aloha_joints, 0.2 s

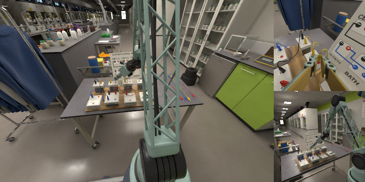R joints 45 25 130 104 36 -146, 667 -370 170, 74 6 -67, 9 -100 0, 12. Torso joints 25. Base. Camera 31 141 645, 46 -62 -63, -80 -60 0
[0.789, 0.429, 2.276, 1.820, 0.624, -2.556, 0.07, 0.025, 0.000, 0.000, 0.000]

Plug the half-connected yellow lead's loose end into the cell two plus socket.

[0.789, 0.442, 2.284, 1.856, 0.631, -2.598, 0.00, 0.025, 0.000, 0.000, 0.000]
